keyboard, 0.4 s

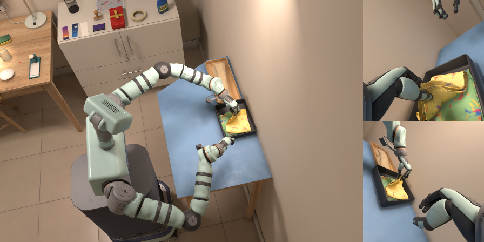R 101 1469 748, 25 94 23, 69 -35 63, 21, tips 13 23 104, 18 57 105, 3 56 105. L 156 1539 979, 23 96 -18, -76 29 58, 1, tips 13 -31 106, 17 -45 106, 4 -44 107. Base. Camera 1616, -7 85 52, 100 9 0

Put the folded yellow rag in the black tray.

L> a3 f2 w3 l1 x1
